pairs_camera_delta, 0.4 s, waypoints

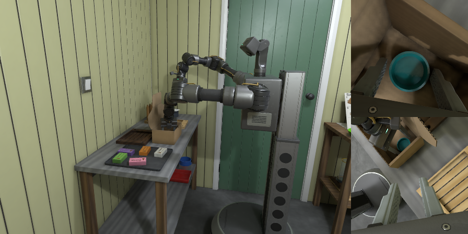R 14 -174 1634, -19 97 -16, -74 -3 67, 30. L -50 112 1550, -4 78 62, 99 -3 11, 67. Base. Camera 522, 0 -97 -25

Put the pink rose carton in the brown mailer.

R: position x=+0 y=+0 z=+0 | L: position x=+1 y=-12 z=-6 rotation rx=+0.0 ry=+0.0 rz=+0.1 grip=+1 | base forward=+0 left=+0 turn_left=+0.0
